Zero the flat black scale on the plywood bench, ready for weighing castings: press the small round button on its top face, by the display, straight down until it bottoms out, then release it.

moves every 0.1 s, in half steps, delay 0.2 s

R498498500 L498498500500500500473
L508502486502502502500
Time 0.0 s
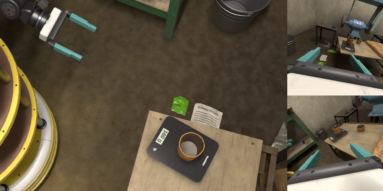C569 R463774262568544559558517420110e386662214 L461782404589532467465499406110e408682464

L525506466504506504460
L541510445504508508460
L551514427506508510460
L555516417508510510460
L557518415508510512460
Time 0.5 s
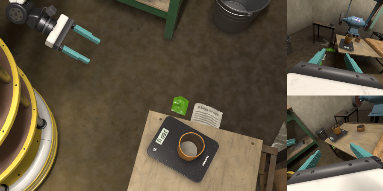C569 R463774262568544559558517420110e386662214 L468784395586536464461500408061e414682462

L557518417508510512467
L557520417508510512500
L557520417508510512500
L557520417506512512500
L559522419506512510500e565500433
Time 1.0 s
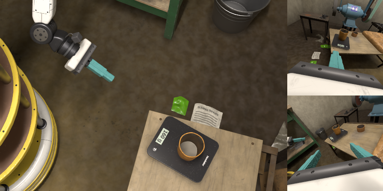C569 R463774262568544558558517420110e386662214 L484790372578548459453502412000e434683449

L559526421508510510500e563500429
L557528421508510512500e561498421
L555528421508510512500e559498417
L555532421508510512500e553502413
L555538425508510512500e545506411
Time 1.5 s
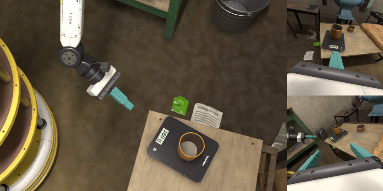C569 R463774262568544558558517420110e386662214 L500797350568558455444502417000e452683430

L557542427508510510500e537514411
L555548431508510510500e529522410
L547550439508510510500e519528416
L541550451506508510500
L531546466506506508500
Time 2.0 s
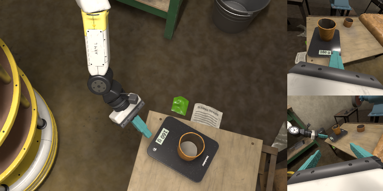C569 R463774262568544558558517420110e386662214 L516809329557568453436501424000e463687406

L518536480
L510522490502502502500
hold
hold
hold
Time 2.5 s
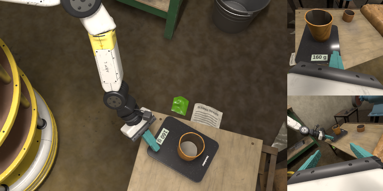C569 R463774262568544559558517420110e386662214 L522819322551572453432500426000e463695393

hold
hold
L498496502
hold
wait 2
L500500500
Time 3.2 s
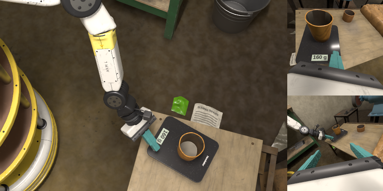C569 R463774262568544559558517420110e386662214 L522819322551572453432500426000e463695393

L500506498
L500510498
L500510500
L500508500498498500500
L498508500
L498510500
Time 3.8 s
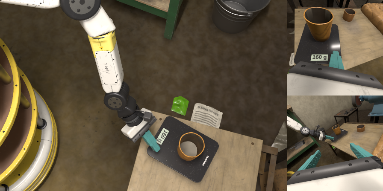C569 R463774262568544559558517420110e386662214 L522821322551572453432500426000e462697393

L498510500
L498508500
L498508500
L498498500
hold
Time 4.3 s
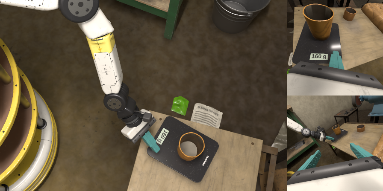C569 R463774262568544559558517420110e386662214 L522823322552571453433500426000e461700393

hold
hold
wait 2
L498484502
L494466504500502500533
L488448512
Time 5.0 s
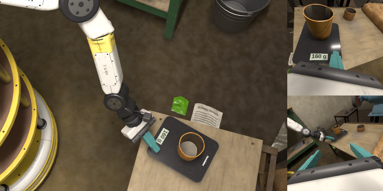C569 R463774262568544559558517420110e386662214 L522823322552572453433500426000e461699392

L478438522500500500540
L463438533500500500540e513436540
L453444541500500500540e503444550
L447452547500500500540
L445458549500500500540
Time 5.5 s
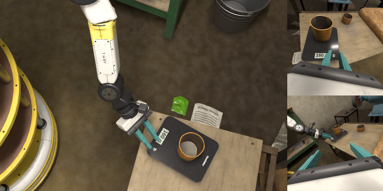C569 R463774262568544559558517420110e386662214 L517810326551572453433500426038e466684399

L449466545498500500533
L457474539
L468482528e490488532
L480488520e492494522
L490494510e496498510
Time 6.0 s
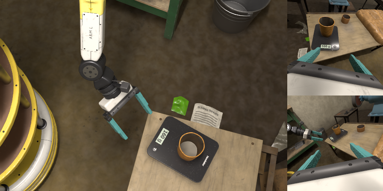C569 R463774262568544559558517420110e386662214 L504800339552572453433500426110e464673412

L496498504e500500502
Le500502498
hold
hold
hold
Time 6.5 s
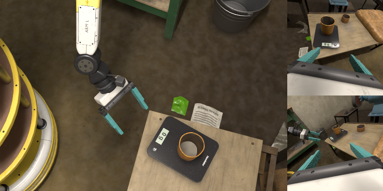C569 R463774262568544559558517420110e386662214 L501798341551572453433500426110e463672415

hold
hold
hold
hold
hold
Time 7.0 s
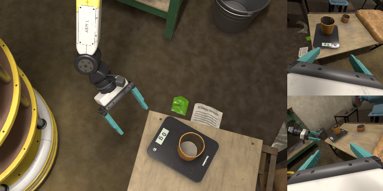C569 R463774262568544559558517420110e386662214 L501798341551572453433500426110e463672415

done
